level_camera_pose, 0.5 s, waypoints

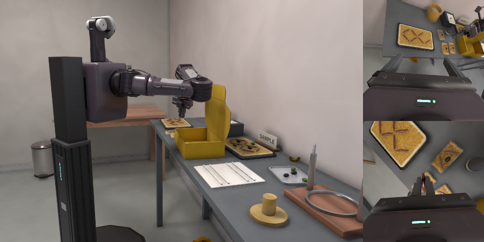R 4 281 1498, -4 90 44, 88 25 -41, 10. L -291 162 1738, 77 62 -12, 9 -31 -95, 110. Base. Camera 394, 0 21 98, 100 -1 0
R501570624496590544588525459010 L427540685577562488509469405110 B500500500

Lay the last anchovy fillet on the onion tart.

R502576656511594534586508450009 L427540685578562488509469405110 B500501500
